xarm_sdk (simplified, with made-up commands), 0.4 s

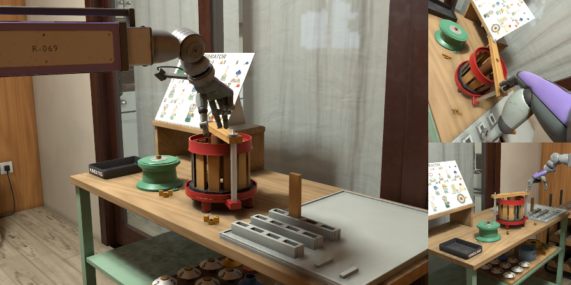R 670 19 255, 8 -13 -99, 85 53 0, 93, tips 15 -8 122, 24 102 119, 7 102 123, -9 31 78, -18 32 70. Base. Camera -13 -948 456, 56 80 -20, 82 -58 -2
arm.set_servo_cartesian([670.0, 19.2, 255.0, -179.9, 8.7, 121.9])
arm.set_gripper_position(850)
arm.move_thumb(14.7, -8.0, 122.0)
arm.move_index(23.9, 102.5, 119.5)
arm.move_middle(6.5, 101.5, 123.3)
arm.move_ring(-8.6, 31.4, 78.3)
arm.move_little(-18.3, 32.4, 69.9)
base.move(0.0, 0.0, 0.0)

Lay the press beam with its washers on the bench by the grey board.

arm.set_servo_cartesian([708.5, 63.8, 274.8, -180.1, 5.8, 105.2])
arm.set_gripper_position(577)
arm.move_thumb(14.8, 9.6, 122.0)
arm.move_index(23.9, 87.0, 122.6)
arm.move_middle(6.5, 83.6, 122.8)
arm.move_ring(-8.6, 31.3, 78.1)
arm.move_little(-18.1, 32.6, 69.5)
